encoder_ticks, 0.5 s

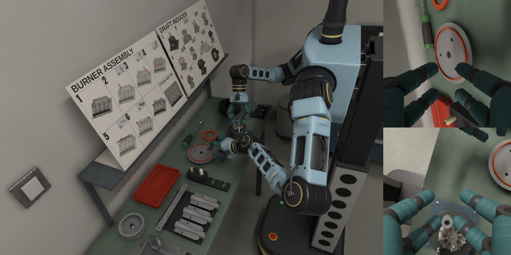R joints 27 20 -44 112 59 -94 46, 363 17 138, -13 48 -87, 97 25 0, 28, tips 19 -22 131, 19 22 132, -19 13 131, -19 -13 132. L joints -22 56 -27 133 -13 -41 57, 410 188 93, 79 -23 -57, -55 15 -82, 20, tips 19 18 131, 19 -18 131, -19 -18 131, -19 18 131. Torso joints 782. Base. Camera 49 920 876, 42 -66 -62, -89 -44 -13
2356,2278,1544,3324,2719,976,2566,28,19,-22,131,19,22,132,-19,13,131,-19,-13,132,1797,2681,1737,3564,1900,1584,2698,20,19,18,131,19,-18,131,-19,-18,131,-19,18,131,782,0,0,2048

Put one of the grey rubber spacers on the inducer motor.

2347,2282,1541,3320,2712,989,2558,28,19,-22,131,19,22,132,-19,8,130,-19,-8,129,1797,2681,1737,3564,1900,1584,2697,20,19,18,131,19,-18,131,-19,-18,131,-19,18,131,782,0,0,2048
